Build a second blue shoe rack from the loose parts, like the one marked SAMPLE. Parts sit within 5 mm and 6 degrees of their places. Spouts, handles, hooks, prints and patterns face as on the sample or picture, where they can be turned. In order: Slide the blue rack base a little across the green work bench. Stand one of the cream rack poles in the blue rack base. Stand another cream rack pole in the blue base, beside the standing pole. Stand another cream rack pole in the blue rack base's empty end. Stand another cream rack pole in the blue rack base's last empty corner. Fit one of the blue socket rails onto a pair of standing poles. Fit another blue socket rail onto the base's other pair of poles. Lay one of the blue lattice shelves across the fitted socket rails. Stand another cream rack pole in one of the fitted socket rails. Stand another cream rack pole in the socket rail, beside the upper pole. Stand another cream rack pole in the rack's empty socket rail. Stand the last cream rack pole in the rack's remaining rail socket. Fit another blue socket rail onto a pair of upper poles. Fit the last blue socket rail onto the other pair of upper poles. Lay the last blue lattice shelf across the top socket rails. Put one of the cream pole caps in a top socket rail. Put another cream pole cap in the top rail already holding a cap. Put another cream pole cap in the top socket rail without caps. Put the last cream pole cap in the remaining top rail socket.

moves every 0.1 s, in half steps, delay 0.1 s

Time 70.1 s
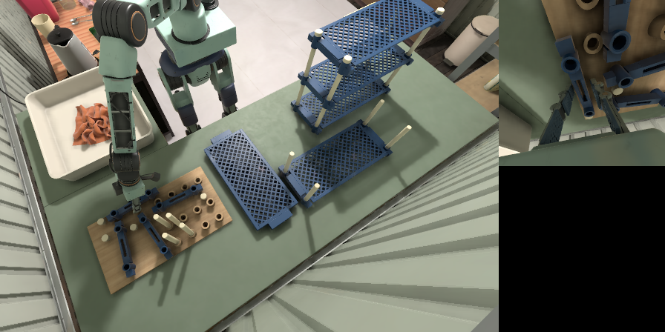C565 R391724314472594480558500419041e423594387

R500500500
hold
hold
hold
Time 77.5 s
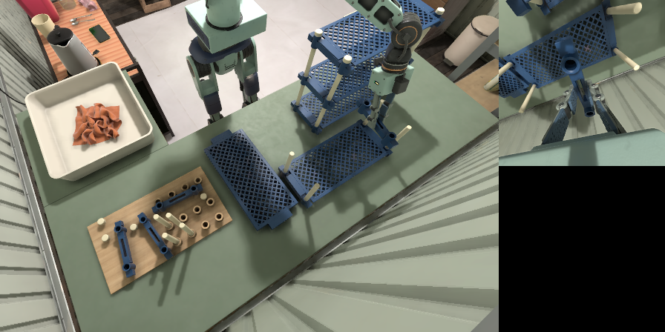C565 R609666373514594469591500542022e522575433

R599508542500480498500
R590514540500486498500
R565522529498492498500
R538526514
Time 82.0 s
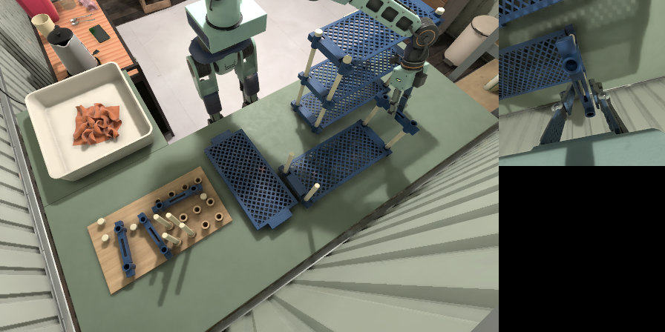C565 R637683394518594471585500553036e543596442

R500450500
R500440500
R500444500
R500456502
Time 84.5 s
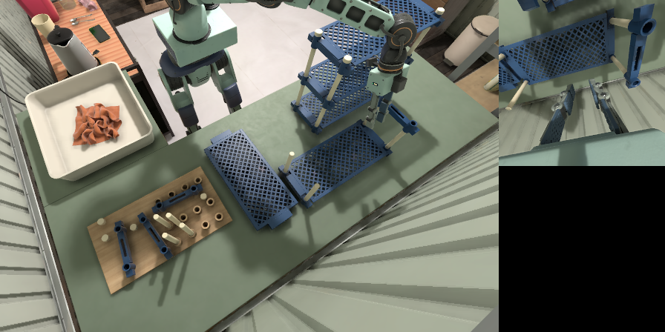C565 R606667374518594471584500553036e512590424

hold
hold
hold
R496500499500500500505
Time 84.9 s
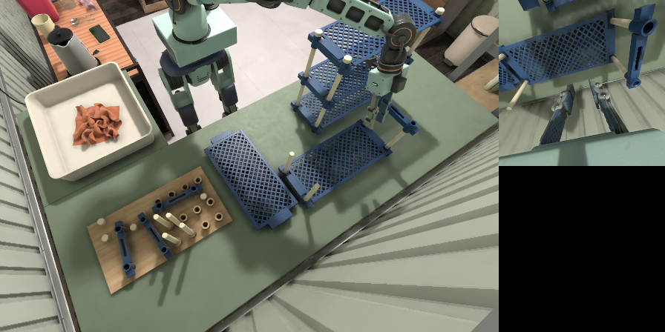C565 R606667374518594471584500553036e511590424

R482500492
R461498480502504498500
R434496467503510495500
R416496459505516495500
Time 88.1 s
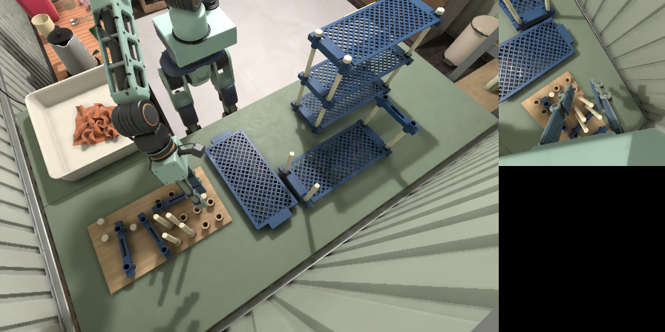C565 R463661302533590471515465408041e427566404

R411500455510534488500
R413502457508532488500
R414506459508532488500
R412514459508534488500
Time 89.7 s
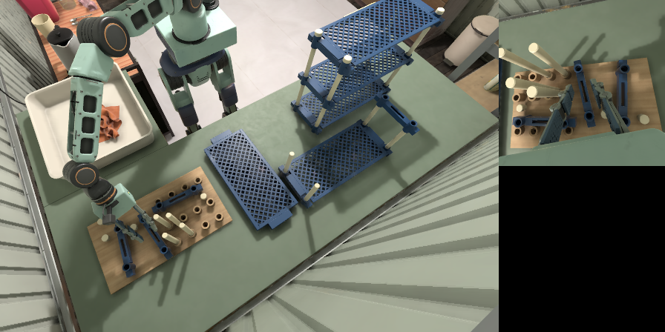C565 R414707286533586462425500434041e407606389

R501524504
R500508500500500500500
hold
R500500500
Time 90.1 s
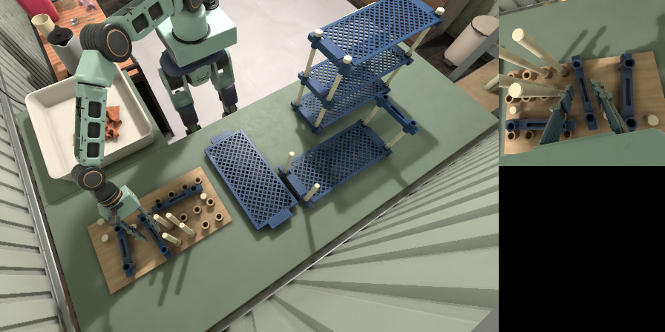C565 R414711286533587462424500435041e407609389

R500502502
R500518500
R502536500
R502550500
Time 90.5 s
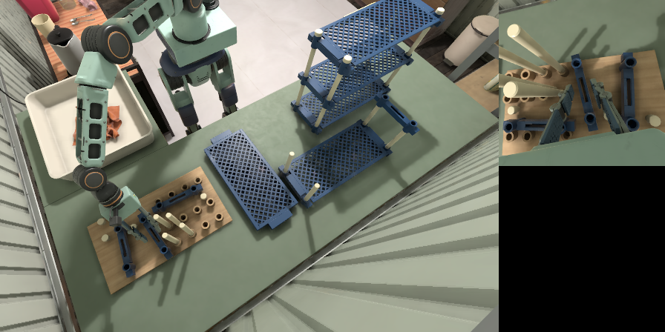C565 R414714286533587462424500435041e407610389

R502552500
R500540500
R500520500
R500506500
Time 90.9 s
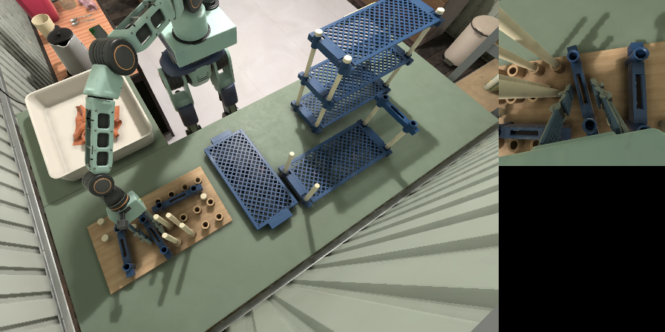C565 R415724286533587462424500435041e407619387

hold
R500500500500500500460
R500500500
hold
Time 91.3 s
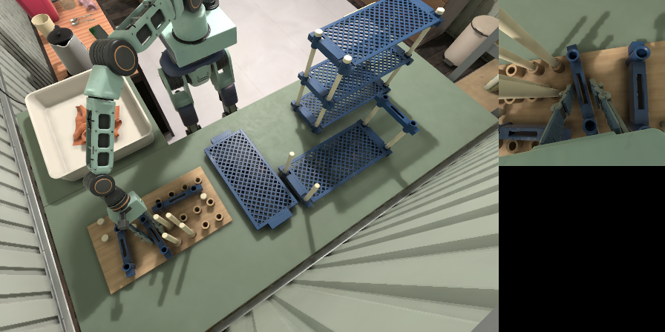C565 R415724286533587462424500435033e407619387

hold
hold
hold
hold
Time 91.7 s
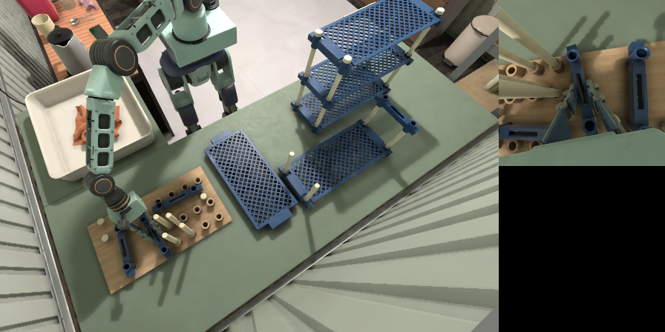C565 R415724286533587462424500435022e407619387

hold
R500486500
R500468498
R499444494
R502426491
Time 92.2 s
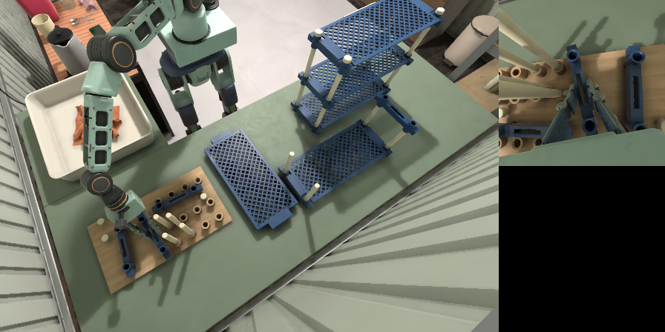C565 R415719286533587462424500435022e407617388

R506410482500502500500
R510400478
R515396476500502500500
R524400479500502500500
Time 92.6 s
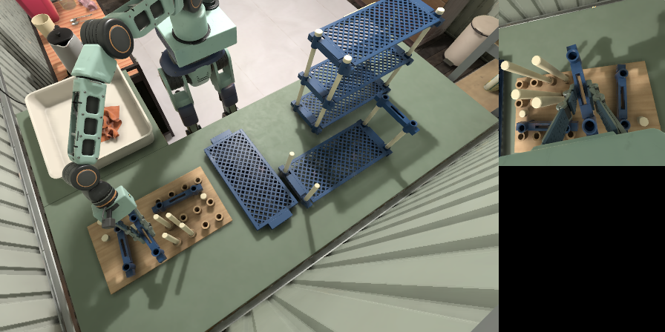C565 R416699282532587462424500436022e409606388

R540404485500504500500
R554412497
R571426509500502500500
R584440521500502500500
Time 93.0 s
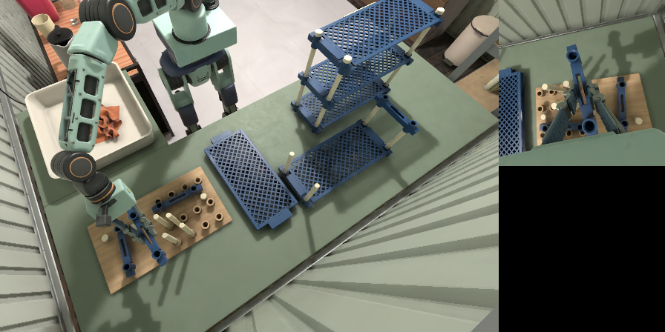C565 R426679280531587461422500438022e415594390

R592456530
R593466534502502498500
R594478537
R597484541500502500500
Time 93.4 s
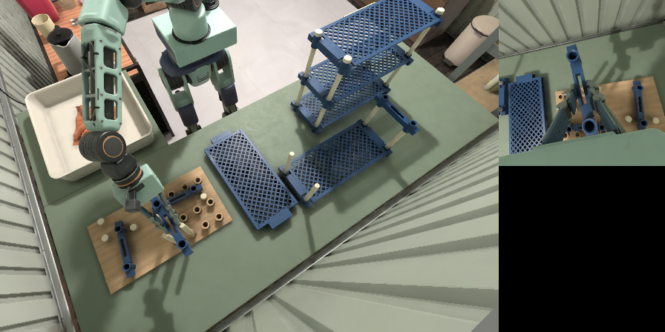C565 R446670287531586460421500439022e424578395

R597490543500502500500
R598494547502502500500
R593496546502502500500
R595496545500502500500
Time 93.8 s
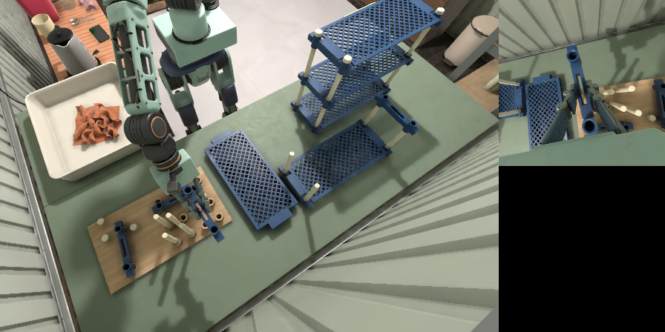C565 R468668297530587460419500441022e435567401

R595496545500502500500
R597496545502504500500
R595496545
R595496545500502500500
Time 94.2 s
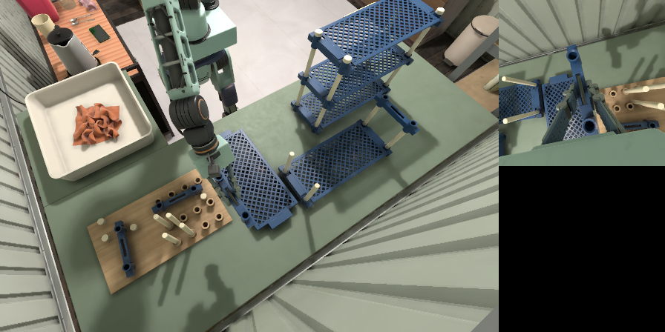C565 R489667307529587459418501443022e447561406

R595496545
R596496547500502502500
R595496545500504502500
R598498547
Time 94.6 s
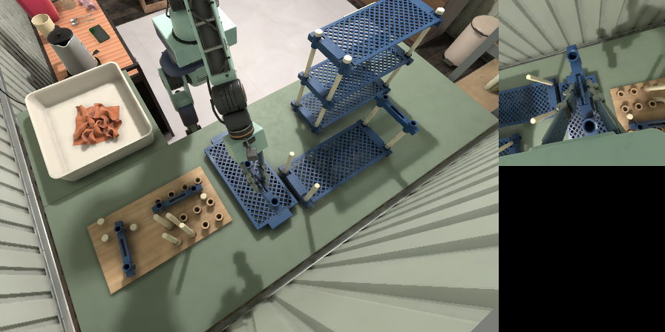C565 R510667317528587459417500444022e460558412

R595504543500502500500
R586512539
R564522531
R537526519500500498500
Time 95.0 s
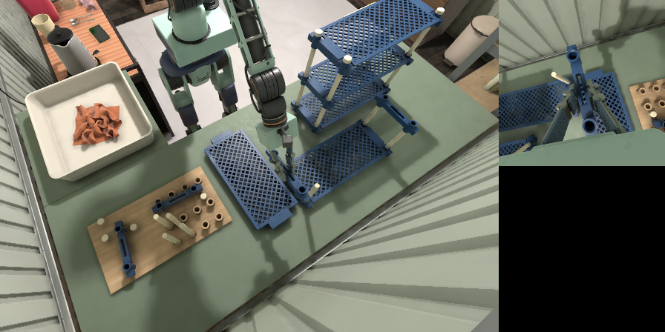C565 R530668326527587458416500445022e474558419

R514516507
hold
R500500500500500500500
hold
R502500502
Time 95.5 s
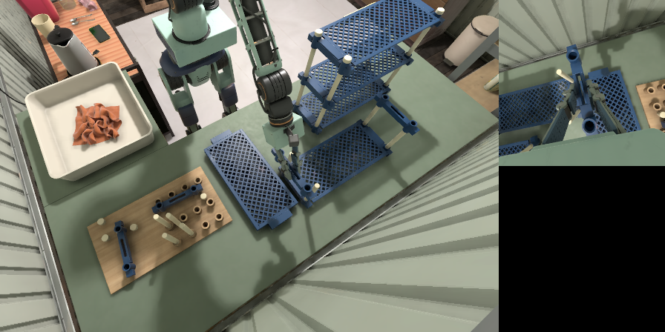C565 R533671328528586458416500446022e478560419

R514500509
R531502520
R549504530500502500500
R556508535
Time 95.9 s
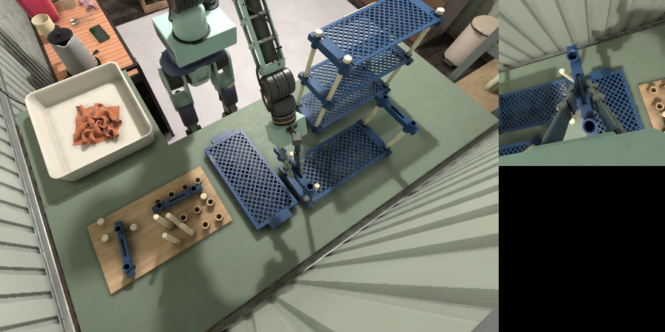C565 R537672330528587458416501445022e480560420

R543514528
R524518515498500500500
R507514505
R500510502
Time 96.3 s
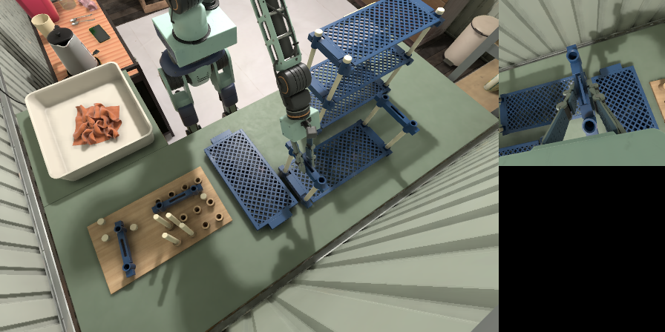C565 R546675335527586457416500446022e488562424

R500506500
R500504500
R500506500
R498512500
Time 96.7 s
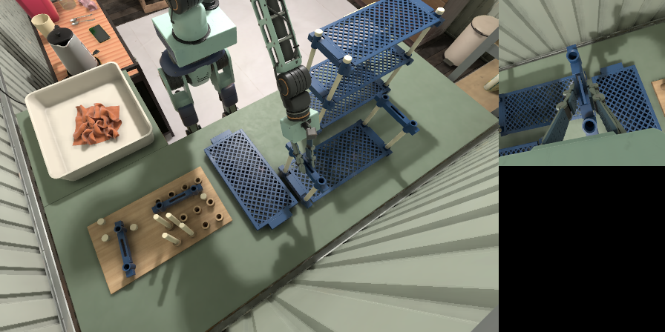C565 R546676336527586457416500446022e488563424

R498520500
R500526502502500502500
R500528502
R498530502
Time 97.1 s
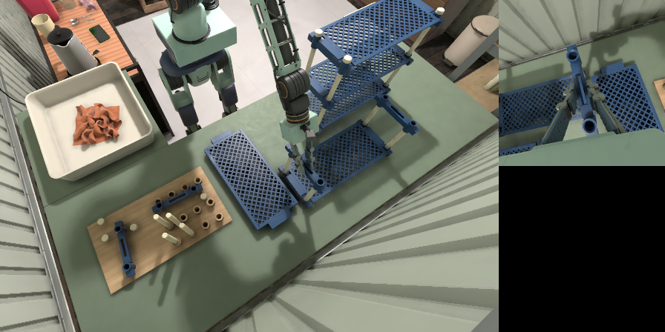C565 R546679336527586458416500446022e489564422

R497530505502502502500
R497528505504502501500
R497528505505500503500
hold
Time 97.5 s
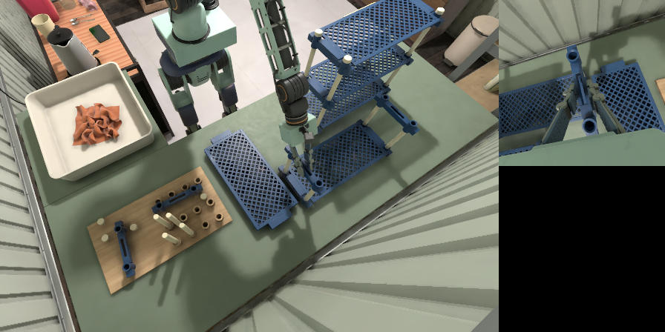C565 R546682336527586457415500447022e490566421

hold
R498516502502500502500
R500506500500500502514
R500504500
hold
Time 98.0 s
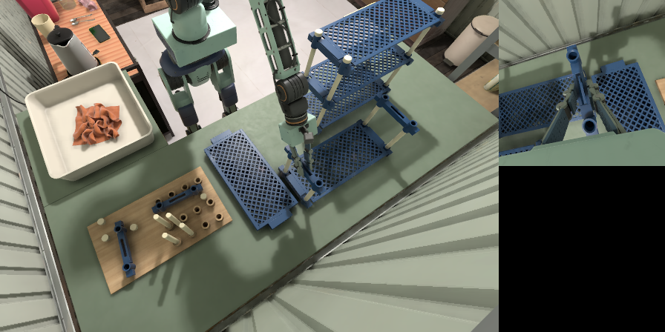C565 R546682336527586457415500447024e490565422

hold
hold
hold
R500486500
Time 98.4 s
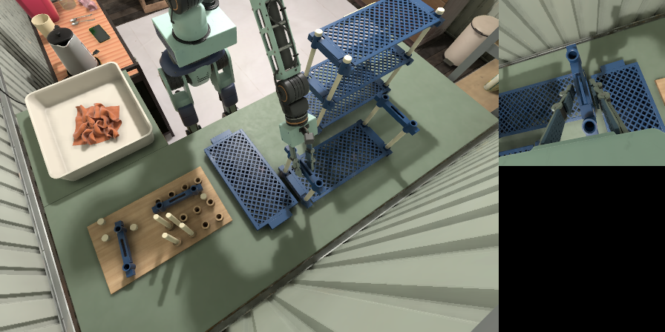C565 R546683336526586457415500447036e490566422

R500470500
R496456503
R491452506500502498500
R479460517498510490500
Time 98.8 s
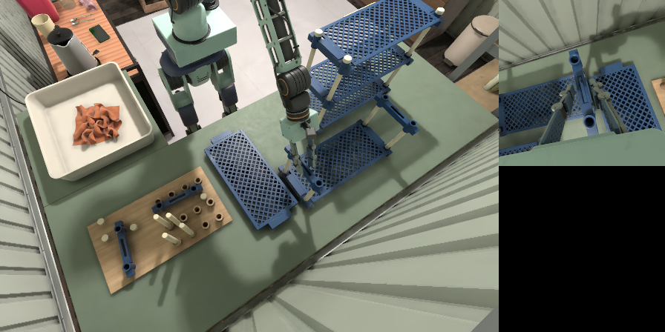C565 R545676336527586457415500447036e489563424

R469470527497520484504
R465480528496526482500
R468486525494528481500
R468492525494528481500
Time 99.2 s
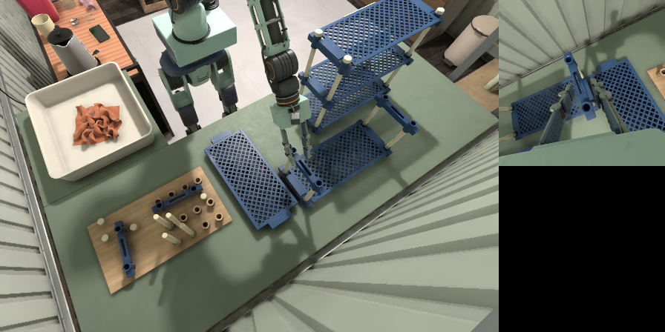C565 R539669341530582450408509461040e484555431

R468492525496528480500
R468494525496530480500
R467496525493530479500
R467498527493528479500e488486521
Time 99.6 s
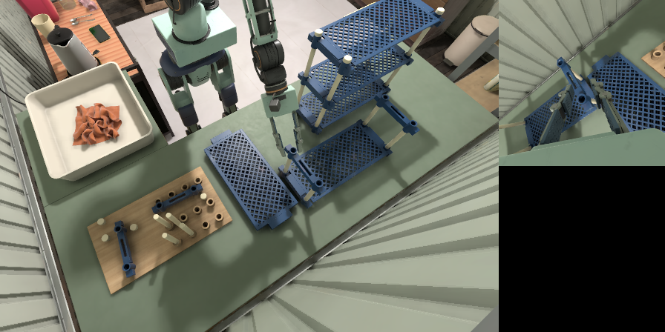C565 R532668347530575440405523481040e482550439

R463498528493528479500e484488514
R464502532493528479500e490490510
R468506533493526477500e495494505
R469512535493526477500
